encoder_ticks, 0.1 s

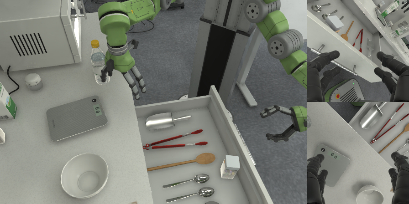R joints -10 32 64 13 126 140 46, 627 -101 1105, 0 0 -100, 0 100 0, 126, tips 18 -74 147, 18 74 147, -18 74 147, -18 -74 147. L joints 65 -12 62 30 119 -151 85, 376 382 939, 48 -76 -43, -40 -63 66, 71, tips 18 44 147, 18 -44 146, -18 -44 147, -18 43 146. Torso joints 795. Camera 1068 320 1721, -54 -36 -76, -55 83 0
1935,2416,2774,2194,3481,3642,2570,126,18,-74,147,18,74,147,-18,74,147,-18,-74,147,2790,1916,2752,2386,3405,325,3017,71,18,44,147,18,-44,146,-18,-44,147,-18,43,146,795

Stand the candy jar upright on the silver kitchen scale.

1935,2416,2774,2194,3481,3642,2570,126,18,-74,147,18,74,147,-18,74,147,-18,-74,147,2740,1955,2707,2422,3384,360,2934,71,18,44,147,18,-44,146,-18,-44,147,-18,44,146,795
